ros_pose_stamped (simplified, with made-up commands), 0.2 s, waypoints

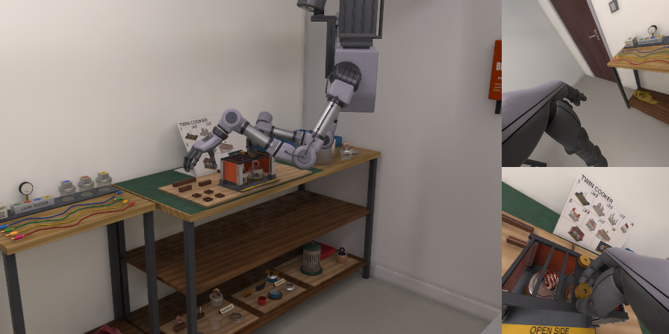R 497 -336 184, 1 0 -100, 58 -81 0, 25, tips 10 24 124, 22 63 126, 5 66 126, -12 43 56, -28 40 51. L 579 428 328, 12 -3 -99, -83 -55 -9, 96, tips 15 12 123, 26 -105 124, 5 -106 125, -16 -106 122, -40 -102 103. Base. Camera 76 2350 897, 15 -95 -28, -99 -16 0
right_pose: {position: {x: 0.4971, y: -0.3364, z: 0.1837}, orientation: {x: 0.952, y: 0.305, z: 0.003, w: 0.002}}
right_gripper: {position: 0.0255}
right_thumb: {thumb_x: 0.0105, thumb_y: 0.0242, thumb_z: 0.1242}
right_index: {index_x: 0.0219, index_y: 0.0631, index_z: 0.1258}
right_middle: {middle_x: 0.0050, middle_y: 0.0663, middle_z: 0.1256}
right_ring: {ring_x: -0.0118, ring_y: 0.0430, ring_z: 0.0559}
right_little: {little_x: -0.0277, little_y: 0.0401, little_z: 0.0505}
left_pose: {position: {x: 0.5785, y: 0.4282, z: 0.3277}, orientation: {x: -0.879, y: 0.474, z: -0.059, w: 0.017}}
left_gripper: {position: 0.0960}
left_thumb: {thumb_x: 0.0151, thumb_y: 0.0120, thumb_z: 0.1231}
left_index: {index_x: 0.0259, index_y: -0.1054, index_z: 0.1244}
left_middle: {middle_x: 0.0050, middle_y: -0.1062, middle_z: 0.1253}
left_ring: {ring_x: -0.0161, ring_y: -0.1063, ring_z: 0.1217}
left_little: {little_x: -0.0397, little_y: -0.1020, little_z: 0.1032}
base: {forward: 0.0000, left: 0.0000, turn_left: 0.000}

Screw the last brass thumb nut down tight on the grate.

right_pose: {position: {x: 0.4959, y: -0.3385, z: 0.1845}, orientation: {x: 0.953, y: 0.302, z: 0.001, w: 0.001}}
right_thumb: {thumb_x: 0.0105, thumb_y: 0.0240, thumb_z: 0.1232}
right_index: {index_x: 0.0219, index_y: 0.0636, index_z: 0.1247}
right_middle: {middle_x: 0.0050, middle_y: 0.0664, middle_z: 0.1245}
right_ring: {ring_x: -0.0117, ring_y: 0.0428, ring_z: 0.0557}
right_little: {little_x: -0.0273, little_y: 0.0391, little_z: 0.0515}
left_pose: {position: {x: 0.5781, y: 0.4279, z: 0.3268}, orientation: {x: -0.879, y: 0.474, z: -0.059, w: 0.017}}
left_thumb: {thumb_x: 0.0150, thumb_y: 0.0119, thumb_z: 0.1231}
base: {forward: -0.0004, left: 0.0002, turn_left: 0.000}
